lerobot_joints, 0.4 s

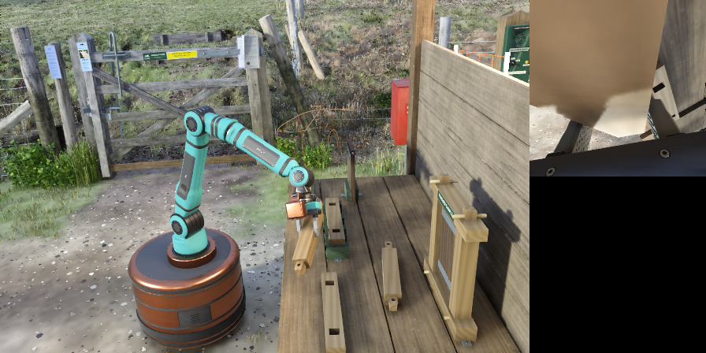R joints 7 15 98 -31 49 94, 849 -185 132, 29 -43 -85, 95 17 24, 54. Base. Camera 1536 -1554 1011, -49 78 -38, 86 50 -8
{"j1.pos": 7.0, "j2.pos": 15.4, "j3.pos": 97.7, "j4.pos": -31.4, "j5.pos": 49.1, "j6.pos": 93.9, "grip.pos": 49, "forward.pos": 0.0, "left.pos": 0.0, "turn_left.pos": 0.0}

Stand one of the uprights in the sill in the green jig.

{"j1.pos": 2.7, "j2.pos": 10.1, "j3.pos": 97.1, "j4.pos": -12.7, "j5.pos": 51.4, "j6.pos": 107.1, "grip.pos": 40, "forward.pos": 0.0, "left.pos": 0.0, "turn_left.pos": 0.0}
